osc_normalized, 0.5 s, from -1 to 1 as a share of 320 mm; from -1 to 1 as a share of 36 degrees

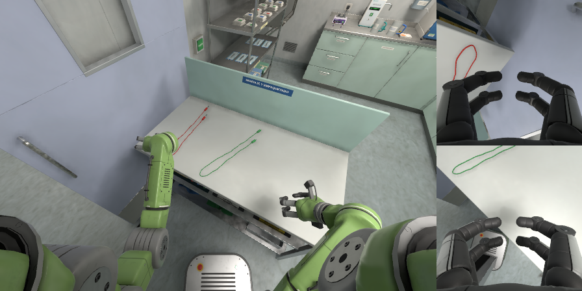R 324 -271 183, 50 20 -84, 26 -96 -7, 22, tips 18 -19 130, 18 19 130, -18 19 130, -18 -19 130. L 587 324 191, 50 55 -67, -18 82 54, 22, tips 18 19 131, 18 -19 130, -18 -19 130, -18 19 130. Base. Head 0 52. Camera 107 0 807, 61 0 -79, 0 -100 0

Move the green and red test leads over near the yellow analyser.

[0.000, 0.000, 0.000, 0.000, 0.000, 0.000, 0.65, 0.000, 0.000, 0.000, 0.000, 0.000, 0.000, 0.000, 0.000, 0.000, 0.000, 0.000, 0.000, 0.002, -0.146, -0.028, -0.657, -0.171, 0.215, 0.64, 0.000, 0.000, 0.000, 0.000, 0.000, 0.000, 0.000, 0.000, 0.000, 0.000, 0.000, 0.000, 0.000, 0.000, 0.000, 0.000, 0.000]
